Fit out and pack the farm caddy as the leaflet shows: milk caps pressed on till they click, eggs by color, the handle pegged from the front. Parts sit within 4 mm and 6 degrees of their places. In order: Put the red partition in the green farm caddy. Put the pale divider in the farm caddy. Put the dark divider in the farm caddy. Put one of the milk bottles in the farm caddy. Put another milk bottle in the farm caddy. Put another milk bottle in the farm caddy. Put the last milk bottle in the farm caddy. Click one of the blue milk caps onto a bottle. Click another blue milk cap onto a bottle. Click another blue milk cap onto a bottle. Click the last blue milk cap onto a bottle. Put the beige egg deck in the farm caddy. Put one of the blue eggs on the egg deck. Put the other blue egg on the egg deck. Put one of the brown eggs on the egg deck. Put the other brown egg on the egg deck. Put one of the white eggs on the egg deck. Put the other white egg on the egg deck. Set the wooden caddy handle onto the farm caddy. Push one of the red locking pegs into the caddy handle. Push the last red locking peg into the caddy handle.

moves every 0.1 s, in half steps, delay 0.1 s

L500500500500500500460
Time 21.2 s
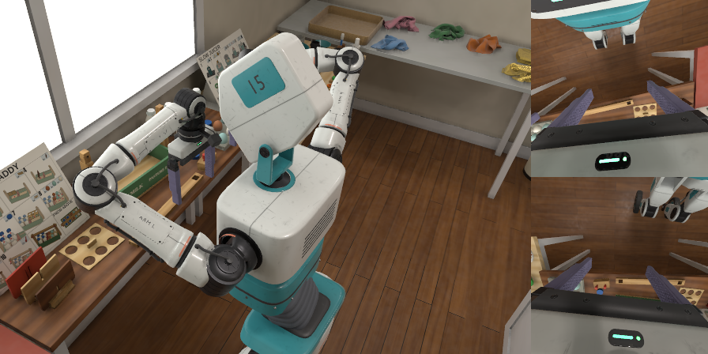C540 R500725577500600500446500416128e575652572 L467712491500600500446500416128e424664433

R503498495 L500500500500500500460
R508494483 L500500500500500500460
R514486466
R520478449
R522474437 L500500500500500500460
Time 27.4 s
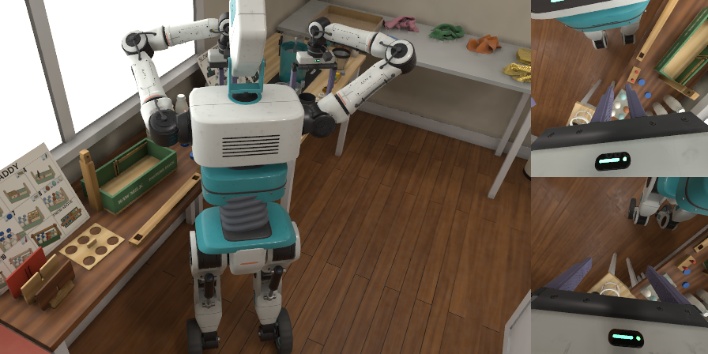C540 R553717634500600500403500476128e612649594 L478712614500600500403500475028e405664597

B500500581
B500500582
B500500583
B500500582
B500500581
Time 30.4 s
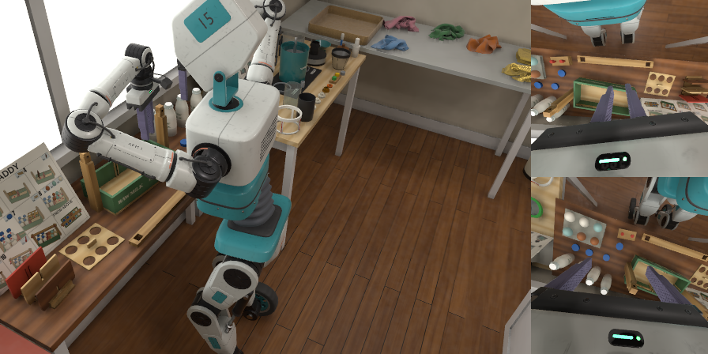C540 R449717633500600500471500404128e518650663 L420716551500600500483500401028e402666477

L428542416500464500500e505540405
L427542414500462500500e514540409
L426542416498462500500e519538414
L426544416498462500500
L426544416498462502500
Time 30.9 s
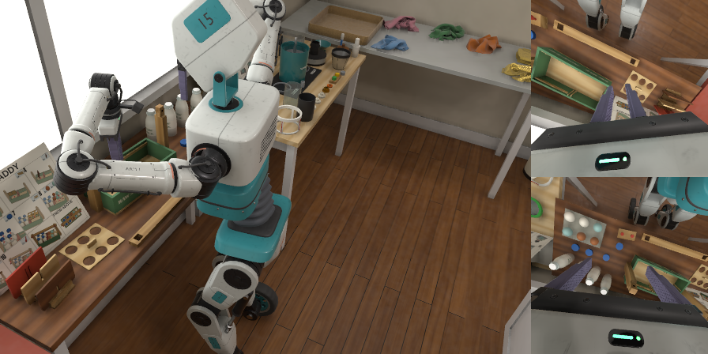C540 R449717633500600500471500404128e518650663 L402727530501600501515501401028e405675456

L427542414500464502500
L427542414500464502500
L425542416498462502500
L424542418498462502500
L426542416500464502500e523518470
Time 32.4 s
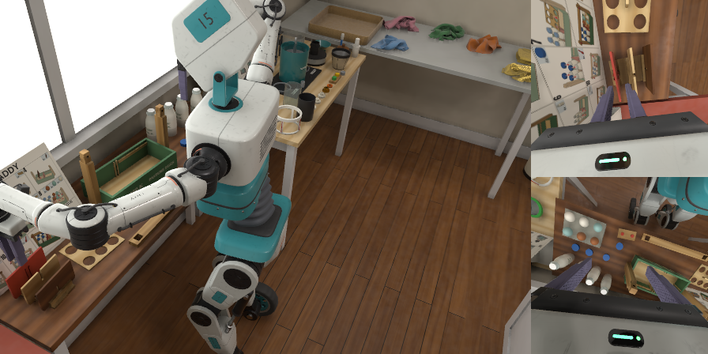C540 R449717633500600500471500404128e518650663 L344763462501600500592499462028e414695436

hold
L499500504
L500500502500500500500
hold
hold
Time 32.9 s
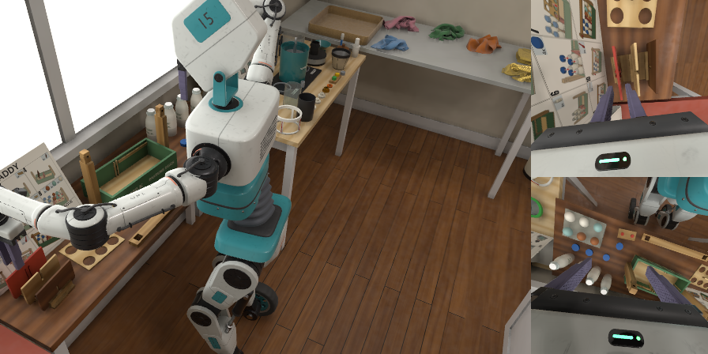C540 R449717633500600500471500404128e518650663 L343764462500600500593500463028e414695436

hold
hold
L500512502
L502524502
L502532502
L500534502
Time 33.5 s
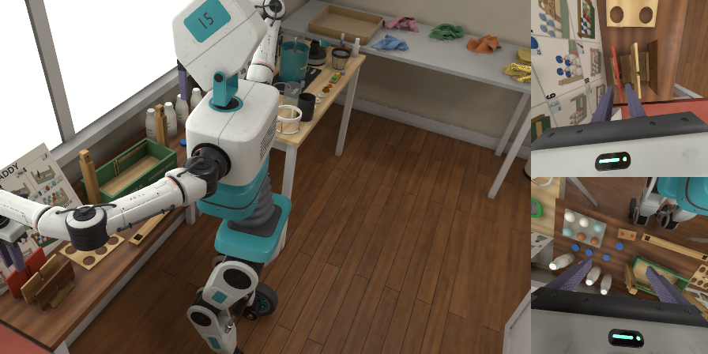C540 R449717633500600500471500404128e518650663 L344769462500600500593500463028e414696436

L500536500
L500536500
L500526500
L500516500
hold
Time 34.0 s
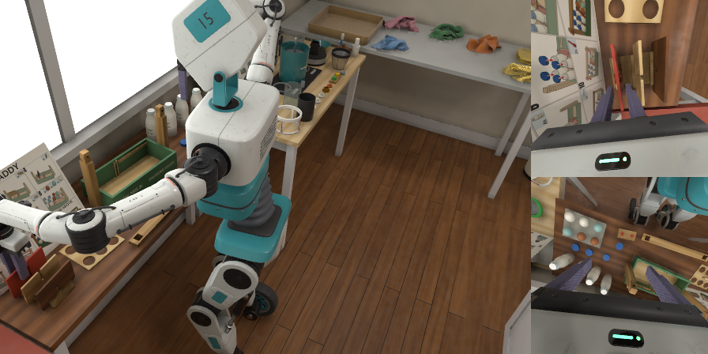C540 R449717633500600500471500404128e518650663 L344777462500600500593500463028e413699436

L500502502
hold
L500500500
L500500500500500500472
hold
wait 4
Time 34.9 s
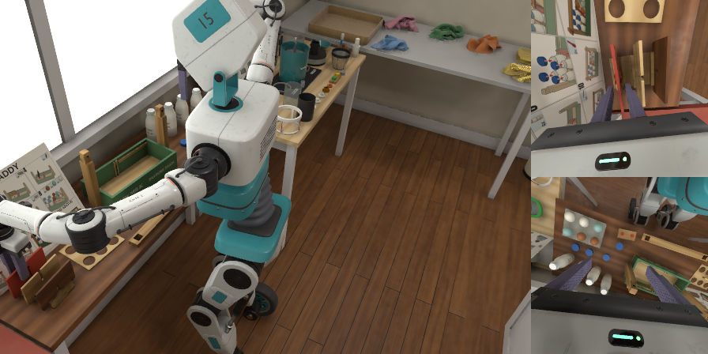C540 R449717633500600500471500404128e518650663 L343777462500600500593500463016e413699436

hold
hold
hold
hold
L500482500
L502460500
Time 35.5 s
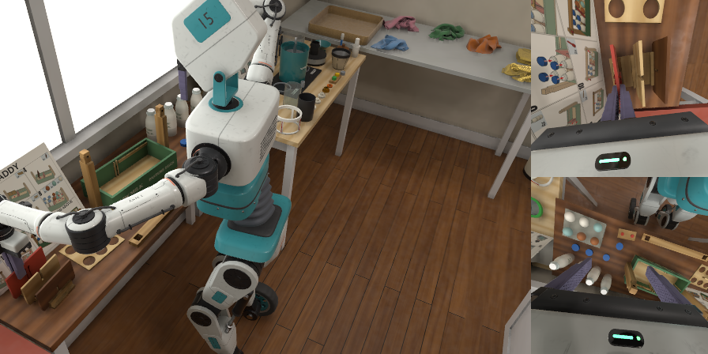C540 R449717633500600500471500404128e518650663 L344776463500600500593500463005e413699436

L510434502500498500500
L521414509500494500500
L540412521500488500500
L562426532500484498500
L580450545500478498500
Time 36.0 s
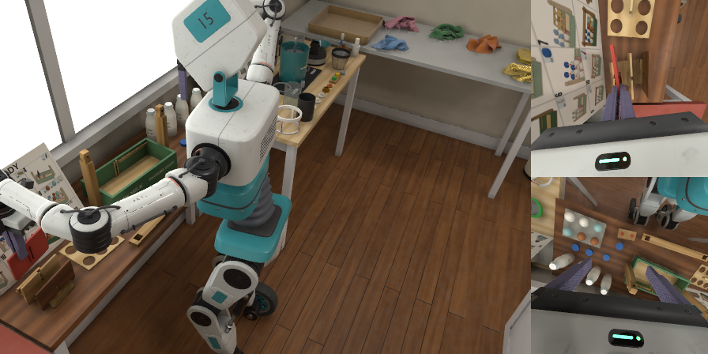C540 R449717633500600500471500404128e518650663 L350757466499600500595501469005e417694432

L594474558500472498500
L598490567500470498500
L597498573503468497500
L592500582503466497500e502492498
L589502589501466496500e485486513
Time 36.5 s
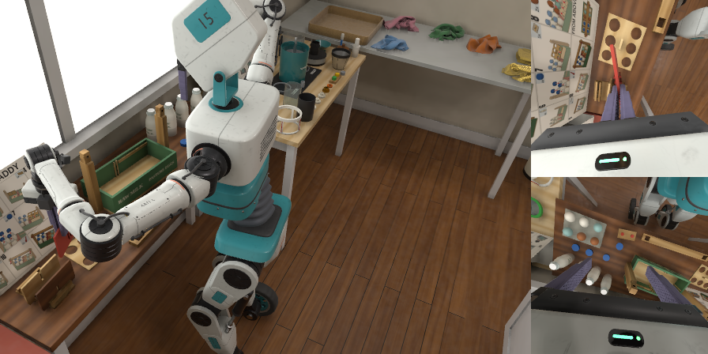C540 R449717633500600500471500404128e518650663 L376751483499600500600501496005e424693426

L582502594500464498500
L572502598502464498500
L565502605503464497500
L557502611503462497500
L546502617502462498500e435480590
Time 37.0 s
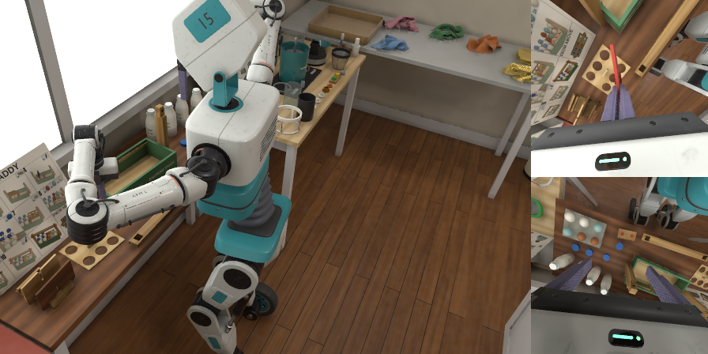C540 R449716633500600500471500404128e518650663 L397751513500600500594501534005e411689440

L537502617502464500500e440474603
L527502619502464500500
L516502622502464498500
L508502623502466498500
L501500623502468500500
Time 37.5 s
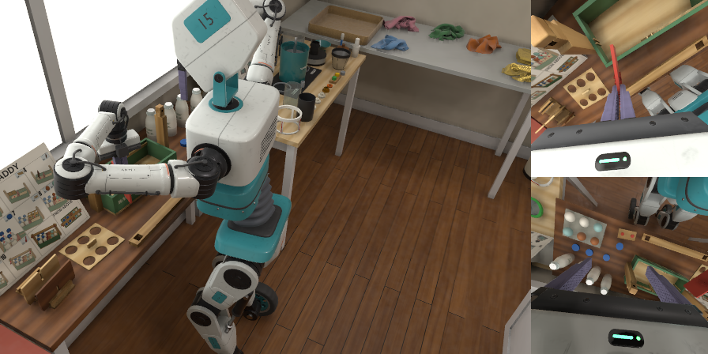C540 R449716633500600500471500404128e518650663 L403752543500600499579500561005e399684465

L493500623502468500500
L486502620502468500500
L482506611503472503500
L481510596503476503500
L483514566502484500500
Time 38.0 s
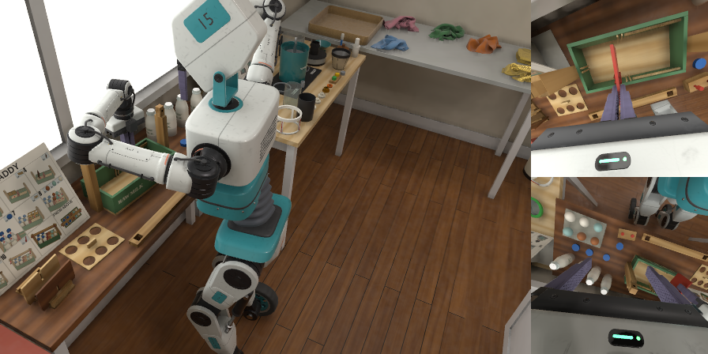C540 R449717633500600500471500404128e518650663 L401752575500600499559500581005e396683498

L488514536502492500500
L493510515
hold
L498500500
hold
hold
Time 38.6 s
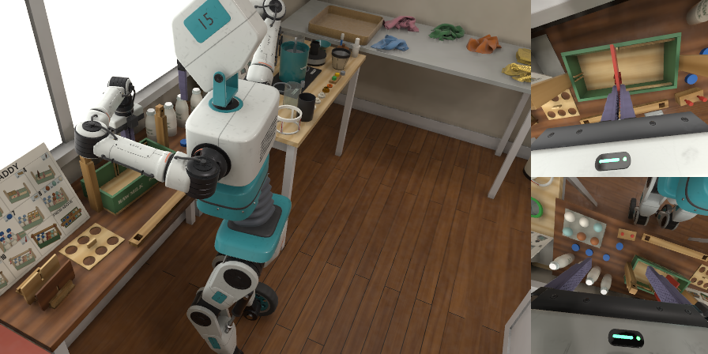C540 R449717633500600500471500404128e518650663 L399755582500600500554500584005e398685507

L498506500
L498510502500498500500
L500514502
L500516502e501500506
L500518500
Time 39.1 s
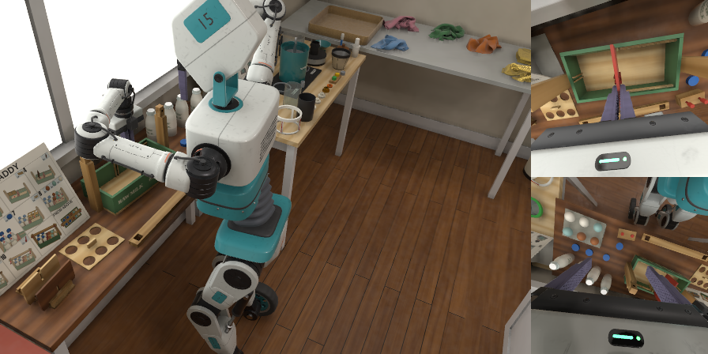C540 R449716633500600500471500404128e518650663 L398758582500600500553500585005e398686507

L500520500
L500528500
L500536500
L500542500
L500544500
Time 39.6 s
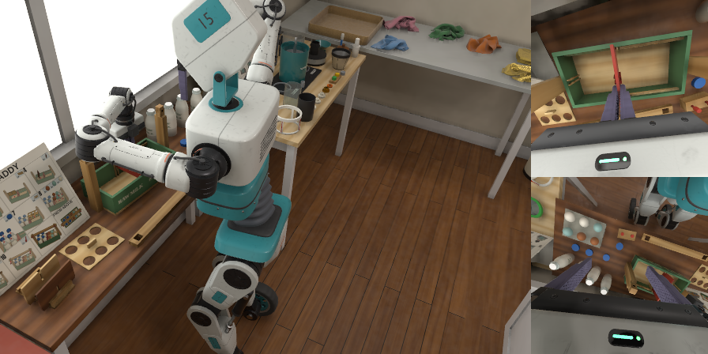C540 R449717633500600500471500404128e518650663 L398767582500600500553500585005e397690507

L500542500
L500538500
L500530500
L500520500
L500510500
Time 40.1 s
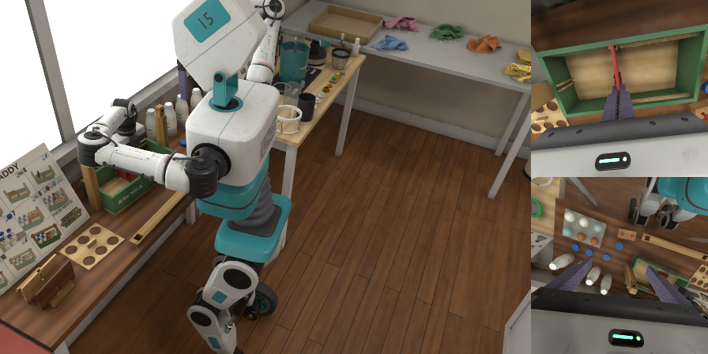C540 R449717633500600500471500404128e518650663 L398776582500600500553500585005e397695508

hold
hold
hold
L500500500500500500523
hold
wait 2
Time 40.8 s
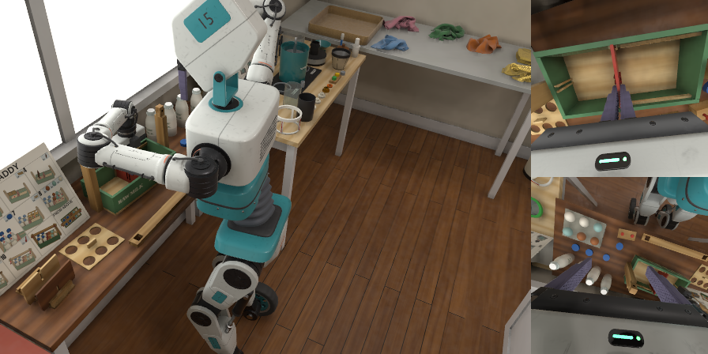C540 R449717633500600500471500404128e518650663 L398776582500600500553500585026e397695508

hold
hold
L500490500
L498472500
L497446495
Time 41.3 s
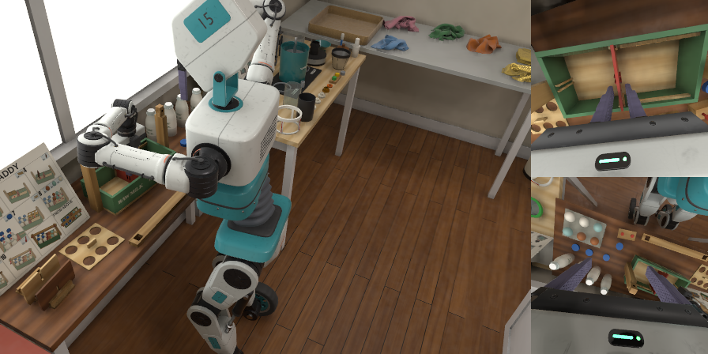C540 R449717633500600500471500404128e518650663 L398774582500600500553500585028e397694508

L495420487500504500500
L489412467500512500500
L481420440500522500500
L473430418498528500500
L468440403498534500500
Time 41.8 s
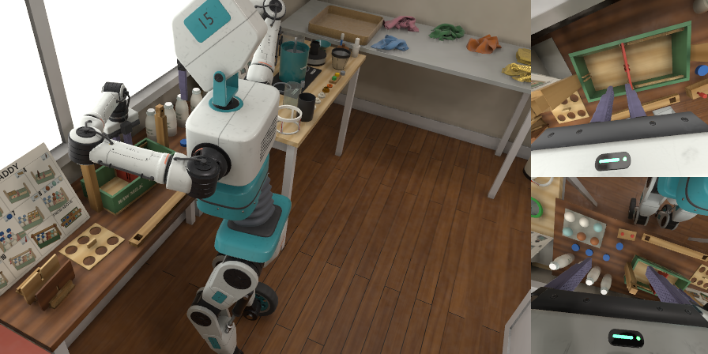C540 R449717633500600500471500404128e518650663 L394752570499600501565500576028e396683494

L466452396498538500500
L465466392498540500500
L463484389498540500500
L462506385498540500500
L460522385498540498500
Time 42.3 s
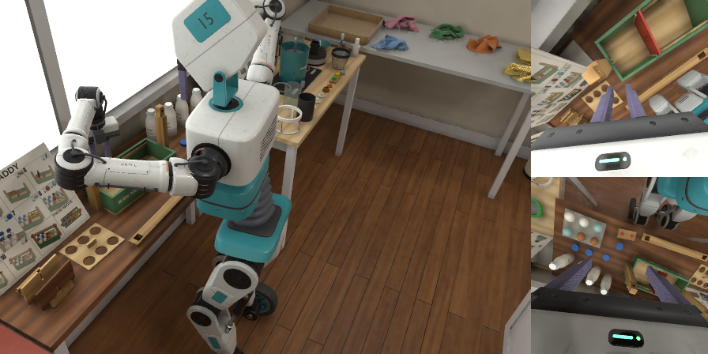C540 R449717633500600500471500404128e518650663 L385744543499600501587501550028e398682471

L460530385498540500500e533518407
L462532387498540500500
L464530387498542500500
L462532385498542500500
L462532385498540502500
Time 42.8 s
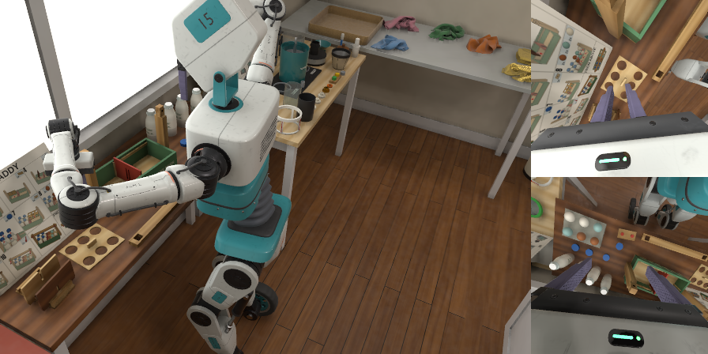C540 R449717633500600500471500404128e518650663 L374752511500600501599500512028e407689445

L462530387498540502500
L460530387498542500500
L463532391500540500500
L467534400500536502500
L474532423498528502500
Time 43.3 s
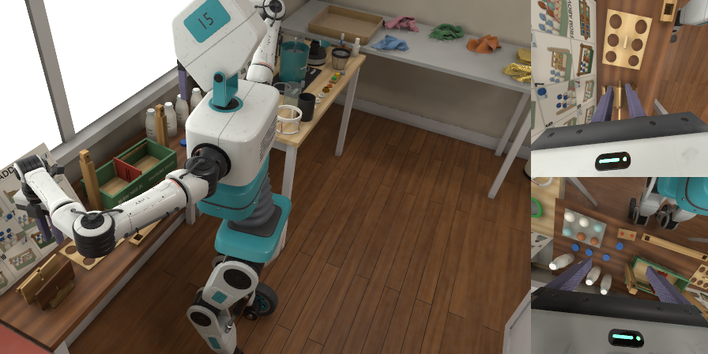C540 R449717633500600500471500404128e518650663 L364761480500600501597500475028e419695430

L484528453498518500500
L491518477498510500500
L496506491
L500502498500500502500e502492500
hold
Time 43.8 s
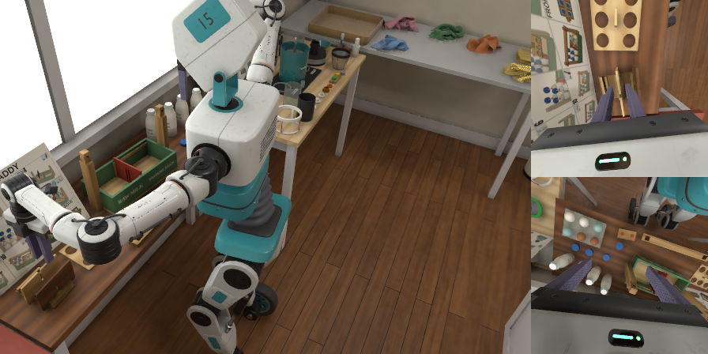C540 R449716633500600500471500404128e518650663 L361767470500600500593500463028e423696427

hold
hold
L498510502
L498522502
L498532502
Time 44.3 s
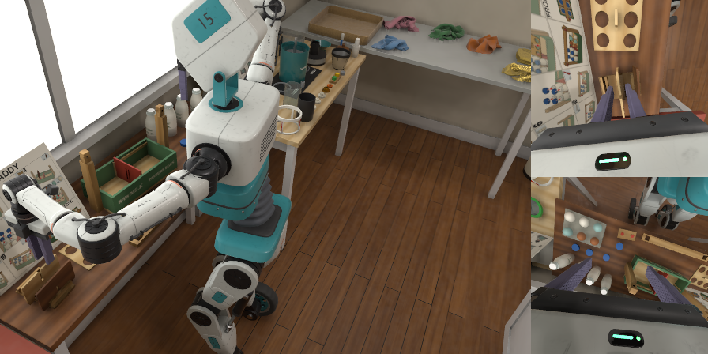C540 R449717633500600500471500404128e518650663 L360769470499600500593501463028e422696427

L498536502
L500536502
L500534502
L500526502
L500516500
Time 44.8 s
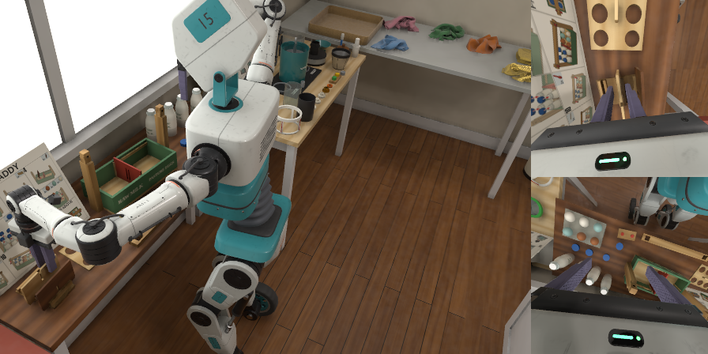C540 R449717633500600500471500404128e518650663 L360778471500600500593500463028e421699428

L500506500
L500502500
hold
hold
L500500500500500500472
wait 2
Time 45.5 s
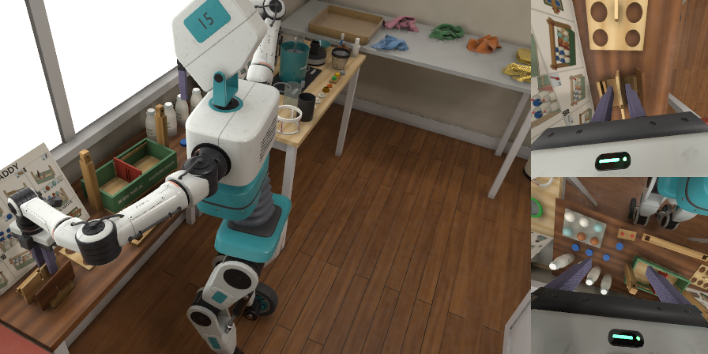C540 R449717633500600500471500404128e518650663 L360779471499600500593501463022e421699428

hold
hold
hold
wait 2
L500482500
L500460500
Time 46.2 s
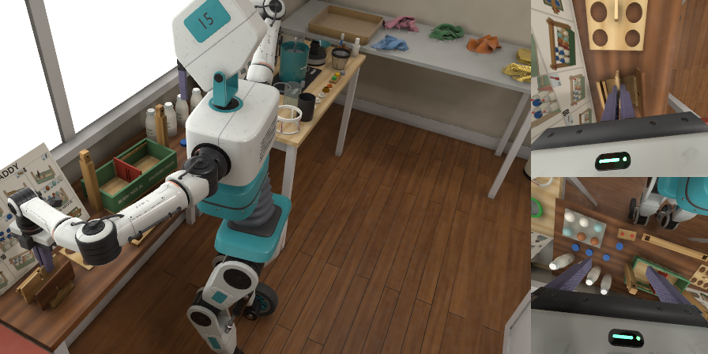C540 R449717633500600500471500404128e518650663 L360778471499600500593500463005e422699428

L504434511
L508416528500502498500
L515416554
L521426579498504500500
L524434594498506500500e465474535
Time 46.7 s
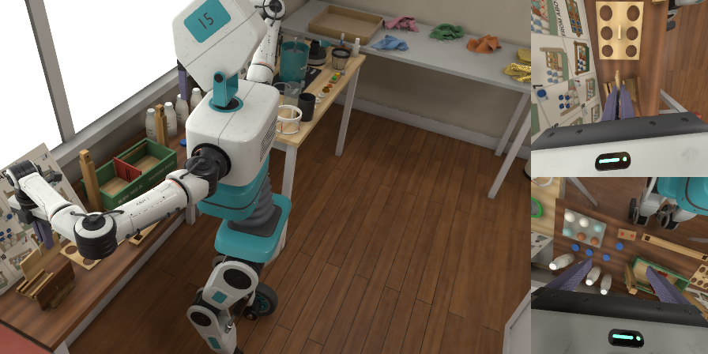C540 R449717633500600500471500404128e518650663 L363759480500600500593500462005e420695429

L526438602500506498500e462470543
L528438605502504498500e460470551
L528438605500504500500e458470560
L528440605500506500500e458466569
L528440605502506498500e464462572
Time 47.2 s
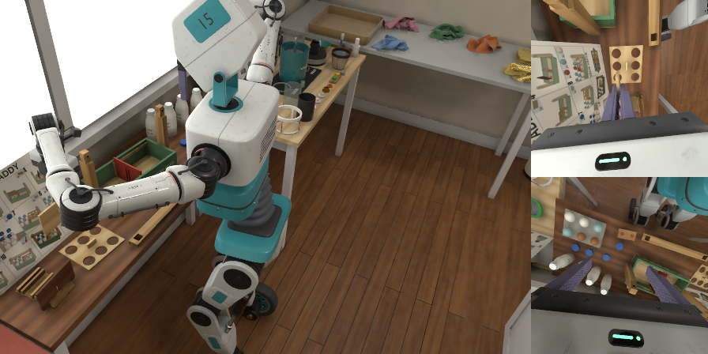C540 R449717633500600500471500404128e518650663 L370741508499600499590500457005e409687443

L528438605502506498500
L526440604500504500500
L526440604500504500500
L528438605502506500500
L528440605502506500500e498444592
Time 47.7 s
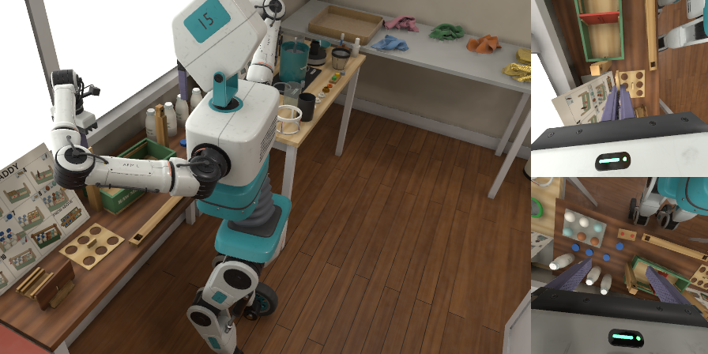C540 R449717633500600500471500404128e518650663 L378724537500600500588499453005e401676466

L528442605500506500500e509438596
L527446608e514454603
L527458608502504502500
L526480602502506502500
L523508589502506500500
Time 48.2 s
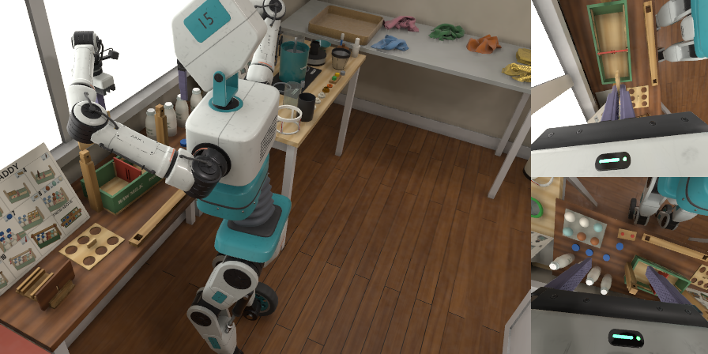C540 R449717633500600500471500404128e518650663 L386710567500600499586499449005e403664494

L517548563502504500500
L509584535
L503608515
L499618504
L500618500
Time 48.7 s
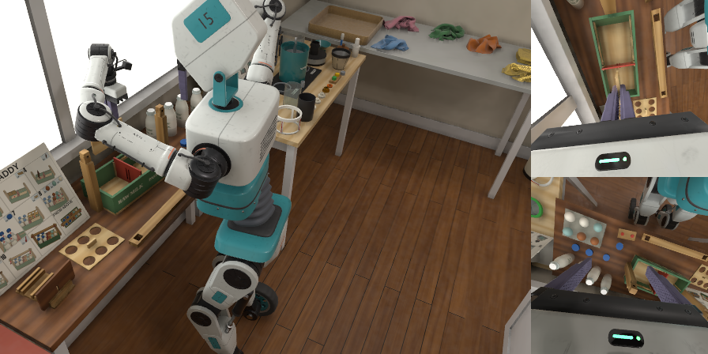C540 R449717633500600500471500404128e518650663 L389730579500600500585500447005e402671506

L500608498
L500580500e491532496
L500550500
L500524500
hold
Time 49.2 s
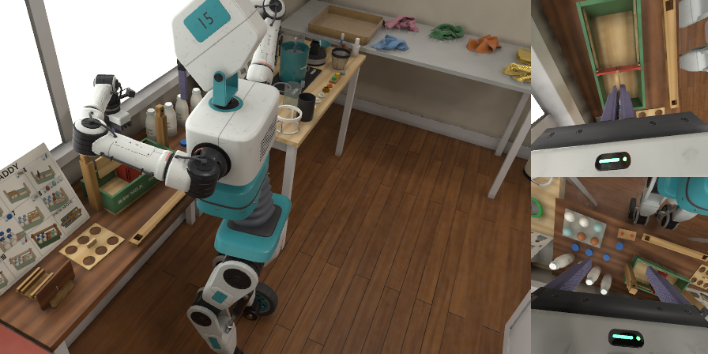C540 R449717633500600500471500404128e518650663 L389753579500600500585500447005e398682505

hold
hold
L497502495
L496506491
L494512489
L494518489
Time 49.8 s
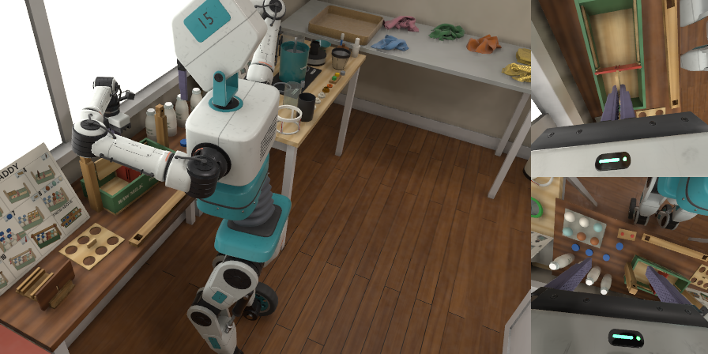C540 R449717633500600500471500404128e518650663 L388754578500600500585500447005e398683504

L497524493
L498524498
L500524500
L500522500
L500520500
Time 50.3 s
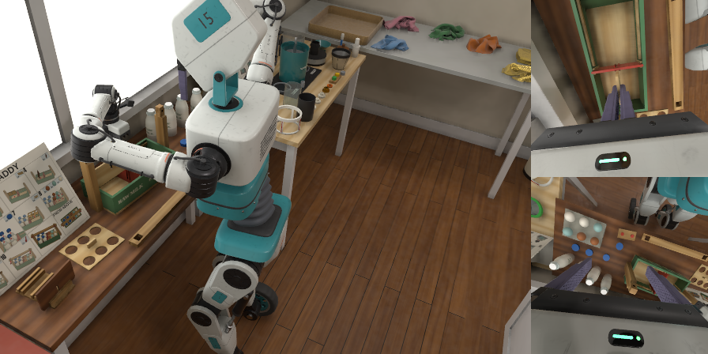C540 R449717633500600500471500404128e518650663 L388761577500600500585500447005e397686502

L500520500
L500524500
L500530500
L500538500
L500542500
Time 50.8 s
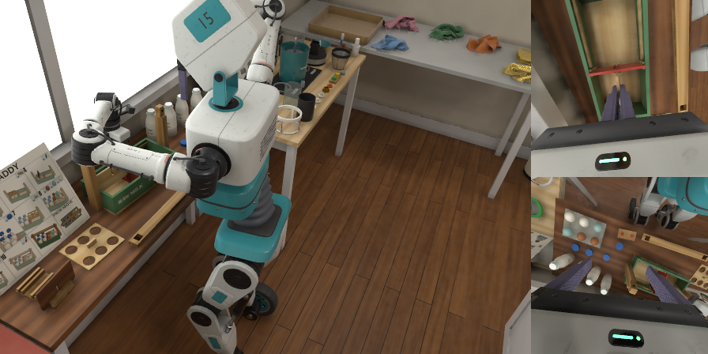C540 R449717633500600500471500404128e518650663 L388769577500600500585500447005e396690503

L500542500
L500540500
L500530500
L500520500
L500510500
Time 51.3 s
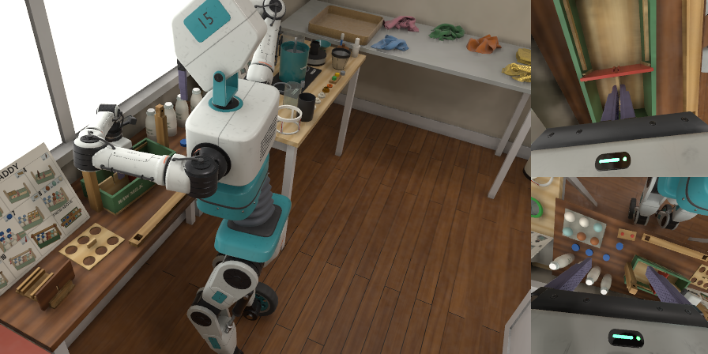C540 R449717633500600500471500404128e518650663 L388778577500600500585500447005e396695504

L500504500
hold
hold
L500502500500500500523
hold
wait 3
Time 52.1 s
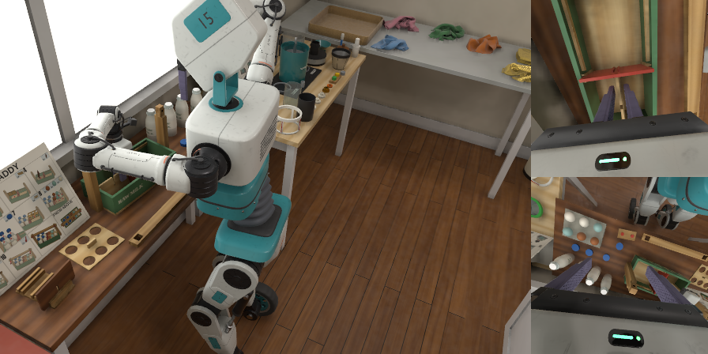C540 R449717633500600500471500404128e518650663 L388779577500600500585500447028e396696504

hold
L500488500
L500470500
L499444496
L499416487
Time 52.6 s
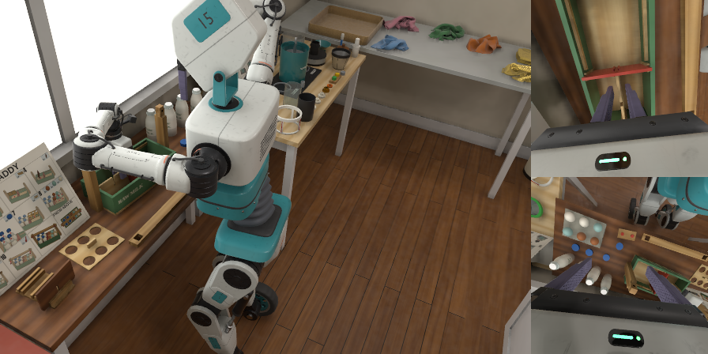C540 R449717633500600500471500404128e518650663 L387772576500600500585500447028e396692503

L498400473
L495396456500498500500
L492396443500496500500e504444444
L490396434e509444441
L489400428498496498500
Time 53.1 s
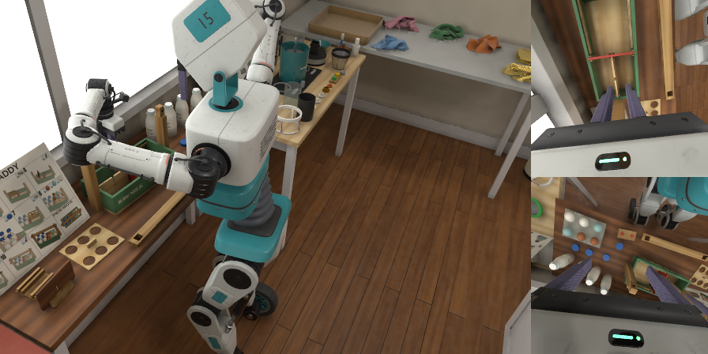C540 R449717633500600500471500404128e518650663 L386743564499600501585501448028e397677489

L490406426498496498500
L489428420498496500500
L487460409498496500500
L486496398498496498500
L483528392498494498500
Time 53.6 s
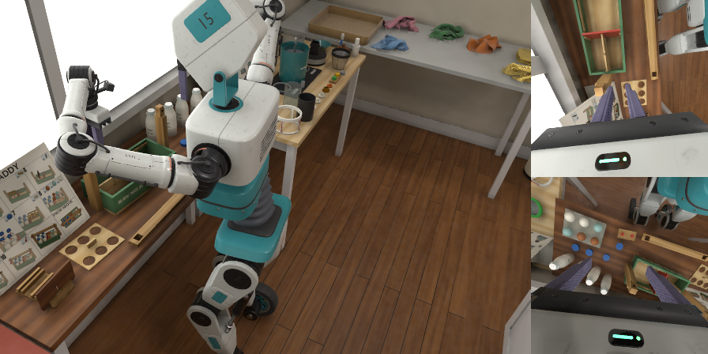C540 R449717633500600500471500404128e518650663 L383728540500600501587501452028e401673467

L484548390498494500500e526530403
L486554390498496500500e533532405
L486554390498494500500e541534409
L484556390500494500500
L484556390498496500500
